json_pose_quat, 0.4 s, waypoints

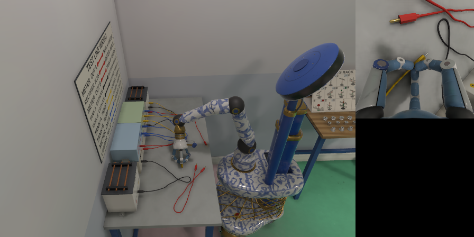R 461 112 6, -2 52 -86, 85 47 26, 4, tips 0 -11 132, 8 5 129, -8 5 133. Base. Camera 459 1096 1134, 1 -78 -63, -100 1 -3
{"arm": {"position": [0.461, 0.112, 0.006], "rotation": [0.139, -0.462, -0.845, -0.230], "gripper": 0.004, "thumb": [0.000, -0.011, 0.132], "index": [0.008, 0.005, 0.129], "middle": [-0.008, 0.005, 0.133]}, "base": [0.000, 0.000, 0.000]}

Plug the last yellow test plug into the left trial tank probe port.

{"arm": {"position": [0.461, 0.112, 0.014], "rotation": [0.139, -0.462, -0.845, -0.229], "gripper": 0.000, "thumb": [0.000, -0.005, 0.127], "index": [0.006, 0.004, 0.130], "middle": [0.000, -0.002, 0.125]}}
